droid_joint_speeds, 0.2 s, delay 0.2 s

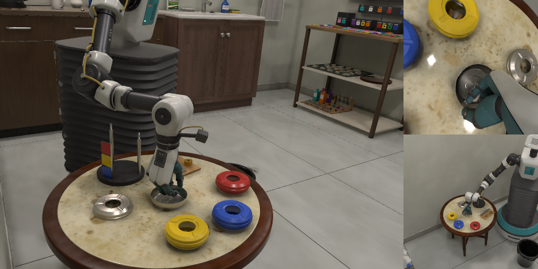R joints 23 38 83 34 -93 99, 463 -470 524, 13 54 -83, -19 -81 -56, 3, tips 15 32 124, 16 57 124, 7 44 74, -10 40 65, -21 39 59. Torso joints 138. Base. Camera 791 -1237 1030, -30 87 -38, 93 35 6

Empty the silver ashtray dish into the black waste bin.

[0.00, 0.00, 0.00, 0.00, 0.00, 0.00, 1.00, 0.000, 0.000, 0.000, 0.000, 0.000, 0.000, 0.000, 0.000, -0.007, 0.000, 0.000, -0.010, 0.000, 0.000, 0.000, 0.000, 0.000, 0.000, 0.00]
